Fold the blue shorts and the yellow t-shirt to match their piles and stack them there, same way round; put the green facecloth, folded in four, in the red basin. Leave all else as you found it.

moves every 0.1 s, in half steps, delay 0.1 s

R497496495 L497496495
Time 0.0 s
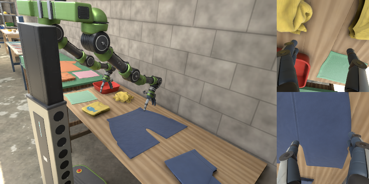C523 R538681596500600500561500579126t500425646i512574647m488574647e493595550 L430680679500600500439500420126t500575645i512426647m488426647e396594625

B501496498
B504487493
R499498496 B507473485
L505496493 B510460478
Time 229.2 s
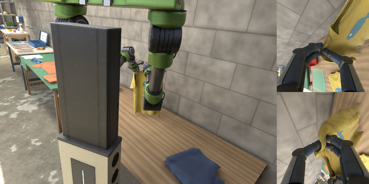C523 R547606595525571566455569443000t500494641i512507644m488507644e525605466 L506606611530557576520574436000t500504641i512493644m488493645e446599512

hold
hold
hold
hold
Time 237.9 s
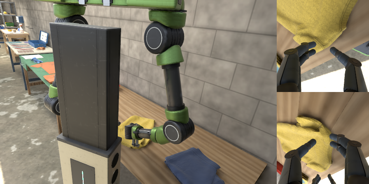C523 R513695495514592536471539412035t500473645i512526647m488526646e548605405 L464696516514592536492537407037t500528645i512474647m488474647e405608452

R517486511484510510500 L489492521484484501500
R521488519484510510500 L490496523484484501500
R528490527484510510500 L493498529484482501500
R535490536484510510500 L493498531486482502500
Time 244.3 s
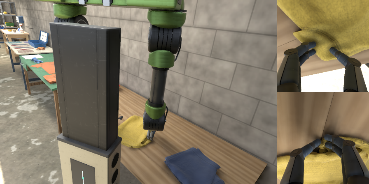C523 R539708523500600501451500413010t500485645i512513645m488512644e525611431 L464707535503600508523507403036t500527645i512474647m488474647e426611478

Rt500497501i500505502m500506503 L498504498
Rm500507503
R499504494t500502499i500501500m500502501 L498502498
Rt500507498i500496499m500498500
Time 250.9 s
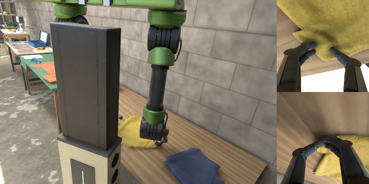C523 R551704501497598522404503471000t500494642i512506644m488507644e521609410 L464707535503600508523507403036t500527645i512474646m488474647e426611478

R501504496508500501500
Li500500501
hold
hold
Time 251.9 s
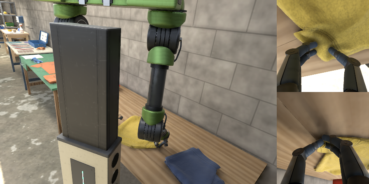C523 R551706500496596528404504472000t500494642i512506644m488507645e519608408 L464707535503600508523507403025t500521644i512479645m488478645e426611478

R501496494t500486504i500511503m500511502 Lt500495499i500505499m500505499
R501494494t500486502i500512501m500513501 L499496496t500501502i500501501m500501501
R501494494t500494500m500506500 L498494498t500503502m500499502
R501492494498502500500 L498494498500500498500t500503502i500499502m500498502
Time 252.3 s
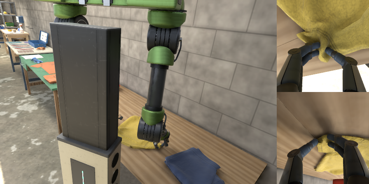C523 R552705499496596528404504472027t500477646i512521647m488521647e519608407 L464707535503600508523507403013t500515643i512485644m488484645e425611478

R501490496 L500492498
R500486498496500497500 L500488500500498498500t500502501
R500480500496498497500 L500480500502496498500
R502470502494496497500 L501470504502492498500
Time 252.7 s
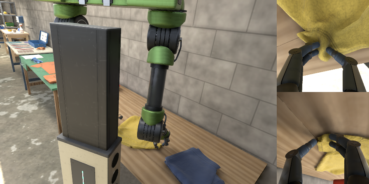C523 R552704499496596527404504472031t500475645i512524646m488524646e519608406 L464706535503600508524507403017t500517644i512484646m488482646e425611477

R501462504492494497500 L501460504502490498500
R501456504490492496500 L503454509502486498500i500499500
R501456506490492496500 L504454511500486498500t500507501i500492501m500494501
R503460509491492495500 L506458513500484498500
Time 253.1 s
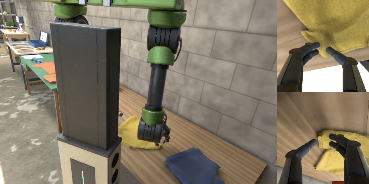C523 R552698500497597523405504469032t500475645i512524646m488524646e519608406 L464700536504599510529508405018t500518645i512484646m488482646e424611475

R503472507
R501484504496496497500 Li500497500
L500494502m500499500
hold
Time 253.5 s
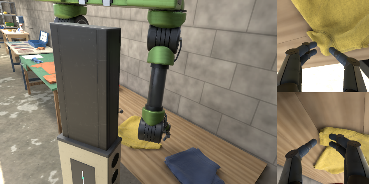C523 R553694501498598520406505466032t500475645i512524646m488524646e519608406 L465696538504599510535508406030t500524645i512477647m488477647e423611474

hold
R500496510500498498500 L503496507500498500500
R501492522498496498500 L508492515500494500500
R501486545497492495500 L518486529500490498500
R502480565495490493500 L524482542500484498500
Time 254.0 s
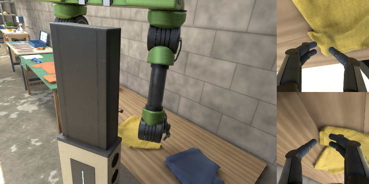C523 R553694501499598519406506466032t500475645i512524646m488524646e520608407 L465695538504599510535508407031t500524645i512476647m488476647e424611475

R503476587495486491500 L534476558501480496500
R502472602493484491500 L538472569501478496500
R503472612493482491500 L543472574501478496500
R502470616493482491500 L545472578503478496500
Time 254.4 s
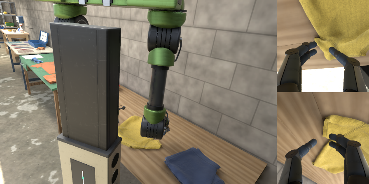C523 R553691513502599517409508459032t500475645i512524646m488524646e522610416 L470692547504599510544507411031t500524645i512476647m488476647e426611481

R500472617495482493500 L547472578503478496500
R498474617497482493500 L547474578503478496500
R498478617497484495500 L547476576503480496500
R498480617499484496500 L547478576503482496500
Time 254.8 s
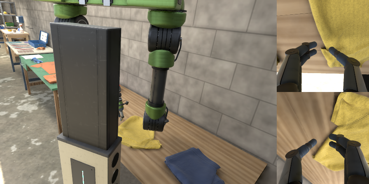C523 R554687529504599514413510452032t500475645i512524646m488524646e525611432 L476689557505599511553507416031t500524645i512476647m488476647e431609490

R498482619498486498500 L549478576505484495500
R496484619500486498500 L549480578507484495500
R494486618500486498500 L550482579507486495500
R492486616500486498500 L551482577507486495500
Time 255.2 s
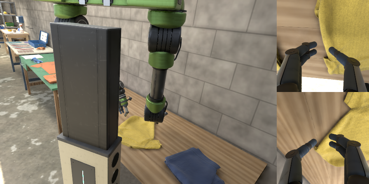C523 R553684550505599513418511444032t500475645i512524646m488524646e527610449 L484685571505599514562508422031t500524645i512476647m488476647e436606501

R491488608500488498500 L548484570507488495500
R491490598500490498500 L541486563507490495500
R492492576500492498500 L533490550
R495492556 L525492536505496497500
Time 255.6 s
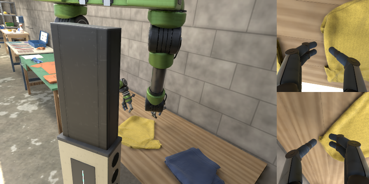C523 R552683567505599513422512438032t500475645i512524646m488524646e528605466 L491683583507598517568508427031t500524645i512476647m488476647e441601511

R497494532500496500500 L515494521
hold
hold
hold
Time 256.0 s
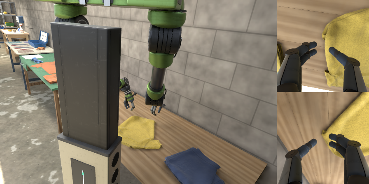C523 R551682575505599512424512436032t500475645i512524646m488524646e528601474 L495683588508598519569509428031t500524645i512476647m488476647e443598515

hold
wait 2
Re500506502 Le502506502
Re500514498 Le500514500
Re501524496 Le499524496
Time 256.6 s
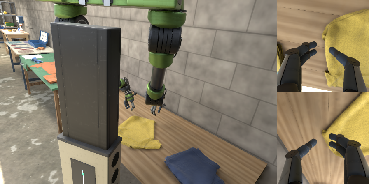C523 R551682575505599513424512436032t500475645i512524646m488524646e528601474 L495682588508598519569509428031t500524645i512476647m488476647e443598515

Re501530494 Le497530495
Re499536494 L500496498e497536493
R500496500e499542492 Le497542493
Re499548492 Le497548493
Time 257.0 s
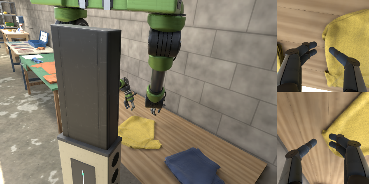C523 R551682575505599513424512436032t500475645i512524646m488524646e528605473 L495682588508598519569509428031t500524645i512476647m488476647e442603514

Re499554492 Le497554493
Re499558492 Le497558493
Re499560492 Le497560495
Re499562494 Le498560498
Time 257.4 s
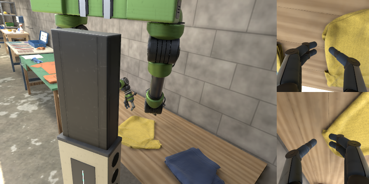C523 R551682575505599513424512436032t500475645i512524646m488524646e528613471 L495682588508598519569509428031t500524645i512476647m488476647e442611512

Re501562496 Le498560498
Re500562498 Le500560500
Re500560500 Le500560502
Re500560502 Le501558504
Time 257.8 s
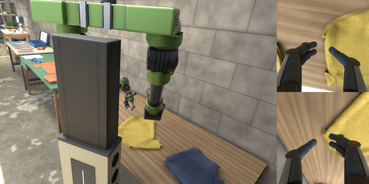C523 R551682575505599513424512436032t500475645i512524646m488524646e528623470 L495682588508598520569509428031t500524645i512476647m488476647e441621511

Re502558502 Le501558504
Re501558504 Le503556507
Re501556506 Le503554507
Re501552506 Le503550509
